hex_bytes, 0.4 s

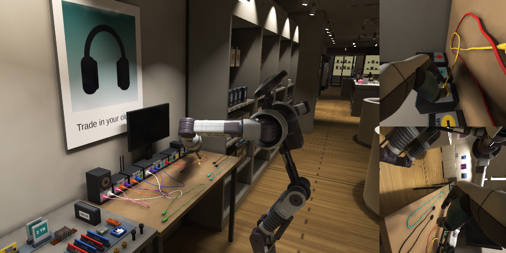R 422 697 2186, -75 66 -8, 0 -11 -99, 16, tips 21 33 153, 23 84 155, 9 54 92. L -29 777 2205, -68 57 45, -46 15 -88, 2, tips 19 -41 153, 26 -72 155, 9 -56 78. Base. Camera 835, 0 24 97, 100 -1 0

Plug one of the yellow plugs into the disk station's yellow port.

800800800800800800DD58008008008008008008008008007DD8138367FB7EC824FFF8177837C681E8857B5800800800800800800
